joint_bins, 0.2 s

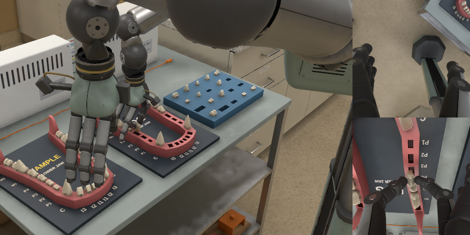R joints 62 37 -89 82 -73 -21 69, 504 -241 87, -2 -5 -100, 44 89 -6, 11, tips 0 -16 144, 23 94 136, 0 13 147, -23 93 137. L joints 133 60 -128 126 -78 17 -119, 425 318 402, 0 0 -100, 0 -100 0, 126, tips 0 76 145, 23 -74 147, 0 -74 147, -23 -74 147. Torso joints 902. Base. Camera 203 929 882, 13 -83 -54, -98 -18 5

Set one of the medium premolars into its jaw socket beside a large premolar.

128 128 128 129 128 128 128 0 128 128 128 128 128 128 128 128 128 128 128 128 128 128 128 128 128 128 128 255 128 128 128 128 128 128 128 128 128 128 128 128 128 128 128 128
